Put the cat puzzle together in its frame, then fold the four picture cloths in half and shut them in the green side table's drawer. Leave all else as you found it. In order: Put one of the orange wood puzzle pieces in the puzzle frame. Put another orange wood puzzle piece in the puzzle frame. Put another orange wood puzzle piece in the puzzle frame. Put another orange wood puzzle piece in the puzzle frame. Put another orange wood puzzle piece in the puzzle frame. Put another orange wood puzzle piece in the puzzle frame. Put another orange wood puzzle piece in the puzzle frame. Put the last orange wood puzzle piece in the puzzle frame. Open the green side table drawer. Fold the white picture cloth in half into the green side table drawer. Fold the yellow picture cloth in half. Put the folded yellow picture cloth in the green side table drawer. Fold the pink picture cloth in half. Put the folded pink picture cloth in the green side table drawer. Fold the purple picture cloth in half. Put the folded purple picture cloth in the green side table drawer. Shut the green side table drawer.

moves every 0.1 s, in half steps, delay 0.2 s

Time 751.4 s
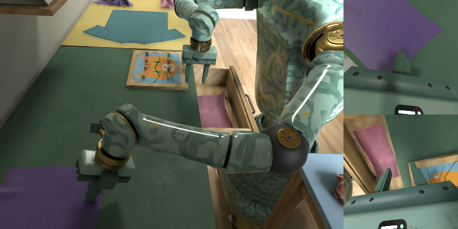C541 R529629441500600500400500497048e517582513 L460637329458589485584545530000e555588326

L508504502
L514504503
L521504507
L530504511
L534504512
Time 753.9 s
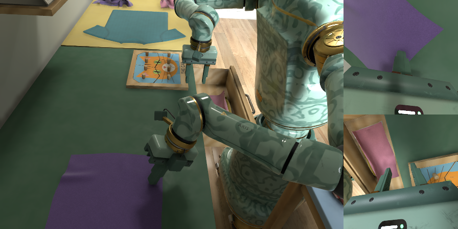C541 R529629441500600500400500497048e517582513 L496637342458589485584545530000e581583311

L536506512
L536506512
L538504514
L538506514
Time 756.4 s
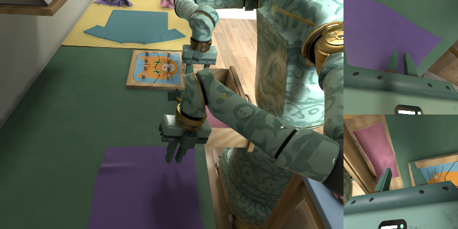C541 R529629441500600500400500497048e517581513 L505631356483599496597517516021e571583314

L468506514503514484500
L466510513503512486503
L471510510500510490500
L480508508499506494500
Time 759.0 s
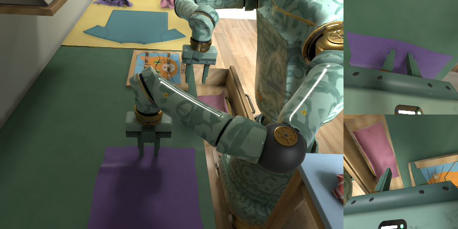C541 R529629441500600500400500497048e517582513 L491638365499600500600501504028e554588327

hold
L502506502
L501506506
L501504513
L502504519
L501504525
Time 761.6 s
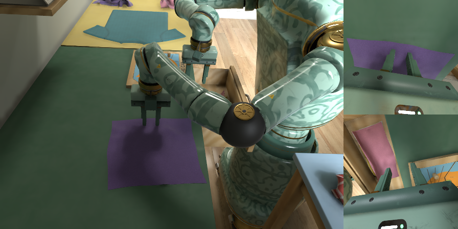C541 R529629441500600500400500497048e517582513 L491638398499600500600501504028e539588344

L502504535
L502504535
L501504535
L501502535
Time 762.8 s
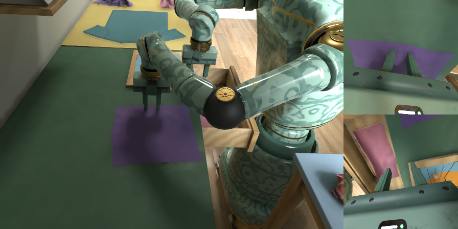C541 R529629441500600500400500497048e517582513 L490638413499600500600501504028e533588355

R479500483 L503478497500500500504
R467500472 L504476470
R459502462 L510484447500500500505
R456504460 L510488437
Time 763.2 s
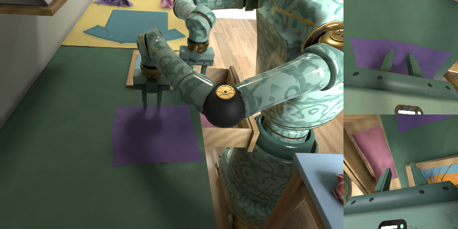C541 R524629438500600500400500497048e517582509 L491635411499600500600501504032e534586352

R455504461500498502500 L510490437500500500503
R455502461500496502500 L510492437
R458502458498494500500e506514456 L510494437
R458504458498492500500e508516453 L510496437500496500500
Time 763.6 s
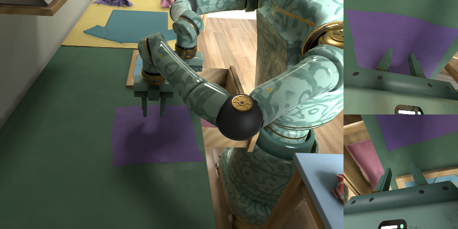C541 R513630427500600500400500495048e517583501 L493632395499600500600501504041e540584341

R458504460500492502500e509512451 L510500437500494500505
R456504458500494502500 L510502437500494498500
R456506458500494502500 L510502437500494498500
R455508461 L510500437500496500500
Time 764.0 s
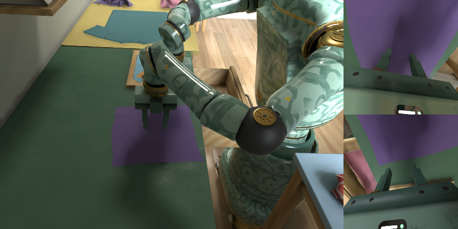C541 R504631419501600500400501490048e519585489 L495633382499600500600501507046e547584332

R456508466 L509500439500496500500
R465508472 L507502450498496500500
R476506480 L505502466498496500506
R486502491 L504498482
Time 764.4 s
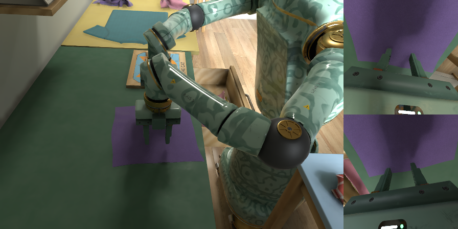C541 R495634411501600500401501488048e523585478 L497633368499600500599501511046e554584325

L501498494
L500498500500500500497
hold
R502500500500500500500
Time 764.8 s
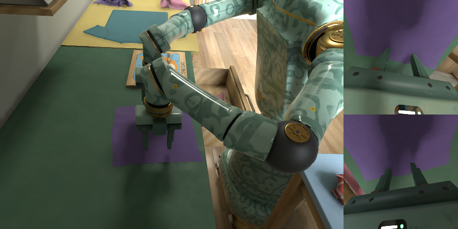C541 R493634410500600500401500488048e523585476 L497633367499600500599501511050e556583324

hold
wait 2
R500502500 L500504500
R498508500 L500508500
R498514500 L500512500
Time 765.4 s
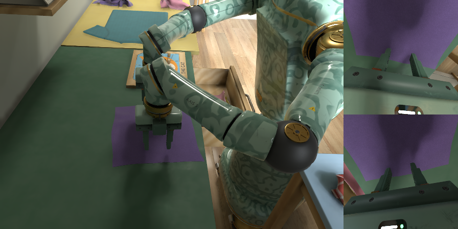C541 R493634410500600500401500488048e523585476 L497633367499600500599501511049e556584324

R498516500 L498514500
R498514500 L498512500
R498510500 L500508500
R500504500
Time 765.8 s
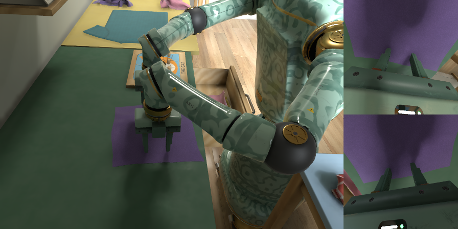C541 R493637410500600500401500488048e524587475 L496636367499600500599501511049e556585325

hold
L500500500
hold
hold
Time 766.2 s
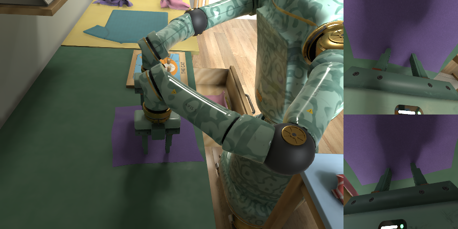C541 R492638410500600500401500488048e524587475 L496637367499600500599501511049e556585325

R502502500 L502502502
R502504500 L502504502
R500506500 L502506500
R500506500 L502506498
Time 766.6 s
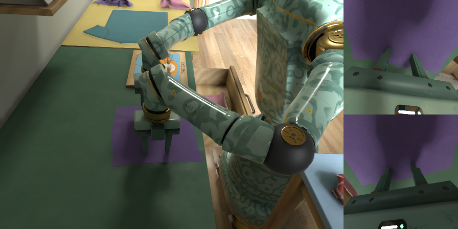C541 R492639410500600500401500488048e524587475 L496638367499600500599501511049e556586325

R502504500 L502506498
R502506500
hold
L500508500
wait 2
L502506498
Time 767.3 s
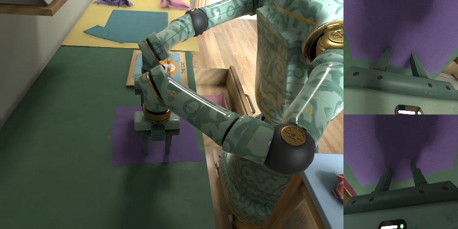C541 R492639410500600500401500488047e525588475 L496638367499600500599501511048e555586325

hold
hold
hold
R500506500500500498500
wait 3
R500506500500500500500 L502506500500500498500
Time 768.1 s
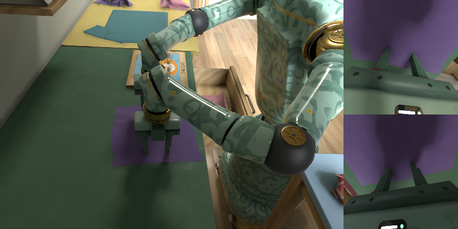C541 R492639410501600500401501488047e525587474 L496638367499600500599501512048e556586325

R500506500500500502500
L502506498498500498500
hold
L502506498500500498497
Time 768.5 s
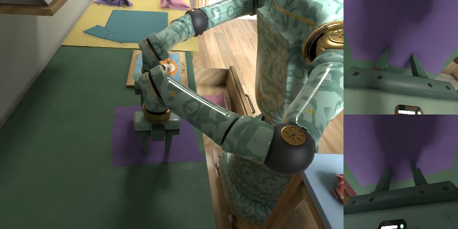C541 R492639410500600500401500488047e525588475 L496638367500600500599500512049e555586325

L502506498500500498490
hold
L502506500498500498509
hold
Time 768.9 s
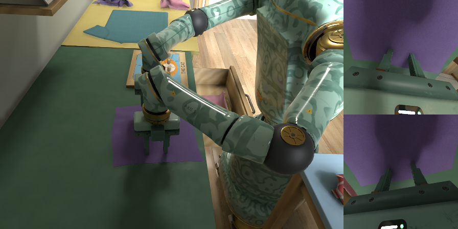C541 R492639410500600500401500488047e525588474 L496638367500600500599500512039e555586325

hold
R500506500
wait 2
L500506498500500500500
hold
R500506500500500500500 L500506500500500500500
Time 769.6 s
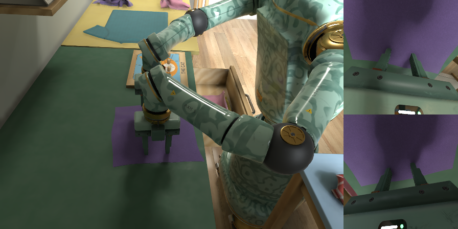C541 R492639410500600500401500488047e525588475 L496638367500600500599500512048e555586325

hold
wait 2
R500506500500500500493 L500508500500500500493
hold
L498506498
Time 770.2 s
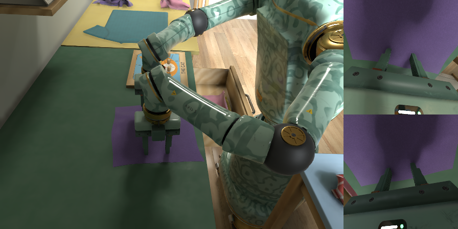C541 R493639410500600500401500488042e525588474 L496638367499600500599501512042e556586325

R500508500
R500508502500500500493 L500506500500500500493
R500506502
L500508500
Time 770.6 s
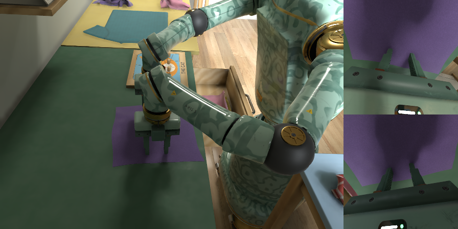C541 R493639410500600500401500488035e525588474 L496638367499600500599501512035e556586325

hold
R500506502500500500492 L500506498498500500492
hold
R498508502 L500506500500500500500
hold
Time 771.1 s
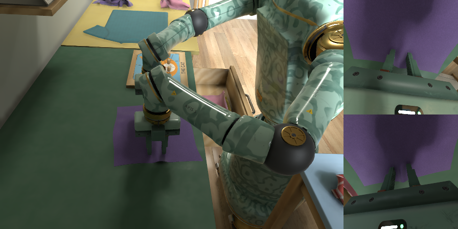C541 R493639410500600500401500488028e525588475 L496638367499600500599501512028e555586325

R498506502500500500493 L500508500500500500493
hold
hold
L500506498
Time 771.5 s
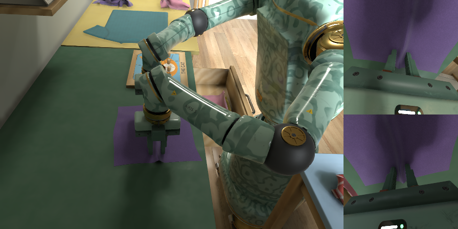C541 R493639410500600500401500488022e525588475 L496638367499600500599501512022e556586325

R500508500500500500492 L500506498500500500492
hold
R500506502
L500508500
R498506502500500500494 L500508500498500500494
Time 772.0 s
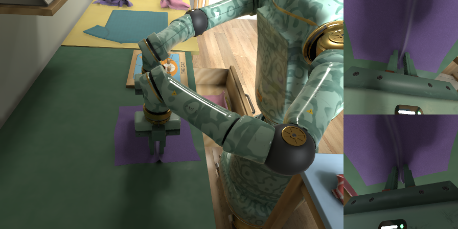C541 R493639410500600500401500488015e525588475 L496638367499600500599501512015e556586325

hold
R498508500 L498506498500500500500
hold
R500506502500500500495 L498506500500500500495
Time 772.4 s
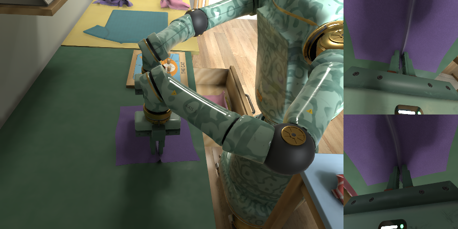C541 R493639410500600500401500488009e525588475 L496638367499600500599501512010e556586325

R500506502500500500495 L500508500500500500495
hold
hold
R498508500 L500506498
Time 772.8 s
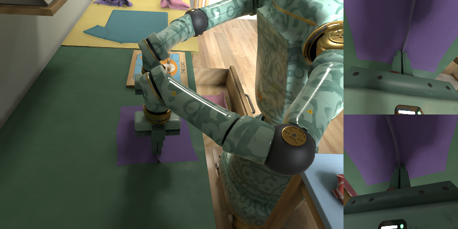C541 R493639410500600500401500488002e525588475 L496638367499600500599501512002e556586325

hold
hold
R500506502 L500508500
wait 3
L500506498
R498508500
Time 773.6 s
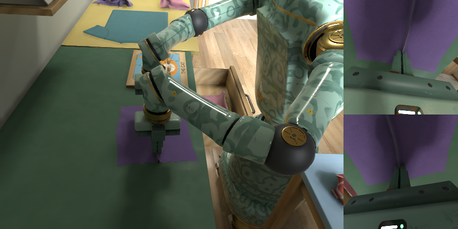C541 R493639410500600500401500488002e525588475 L496638367499600500599501512002e556586325

hold
hold
R500506502 L500508500
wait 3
L500506498
R498508500
hold
R500506502
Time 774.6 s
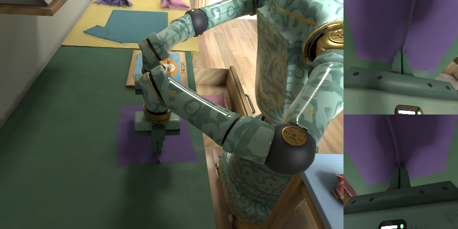C541 R493639410500600500401500488002e525588475 L496638367499600500599501512002e556586325

L500508500
hold
hold
R498508500 L500506498
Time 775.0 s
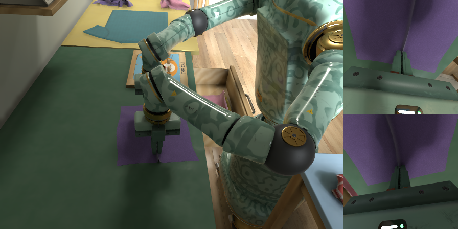C541 R493639410500600500401500488002e525588475 L496638367499600500599501512002e556586325

hold
hold
R500506502 L500508500
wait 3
R498508500 L500506498
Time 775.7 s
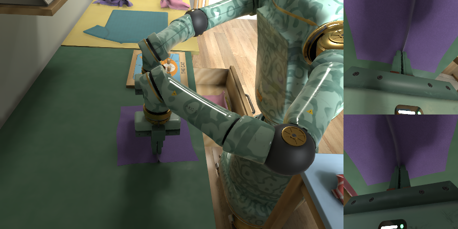C541 R493639410500600500401500488002e525588475 L496638367499600500599501512002e556586325

hold
hold
R500506502 L500508500
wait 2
L500506498
R498508500
hold
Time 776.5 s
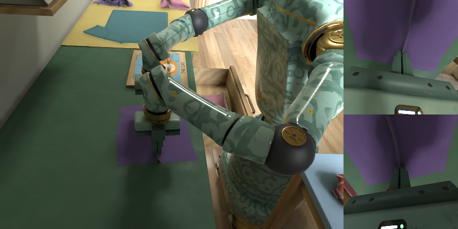C541 R493639410500600500401500488002e525588475 L496638367499600500599501512002e556586325

hold
R500506502 L500508500
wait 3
L500506498
R498508500
hold
hold
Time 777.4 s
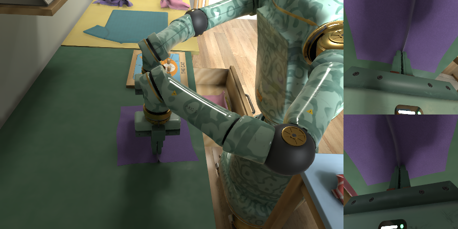C541 R493639410500600500401500488002e525588475 L496638367499600500599501512002e556586325

R500506502 L500508500
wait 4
R500500500 L500500500
R502492500 L504492501
R509482504 L510484502
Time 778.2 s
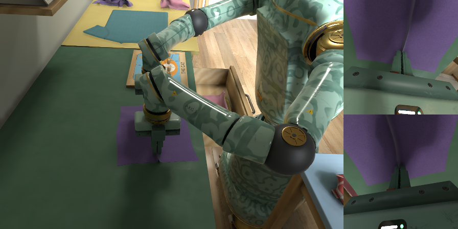C541 R493639410501600500401500488002e525588475 L496638367499600500599501512002e556586325

R517476506 L517478506
R523480509 L522478511
R524484511 L524482513
R526484512 L526484514
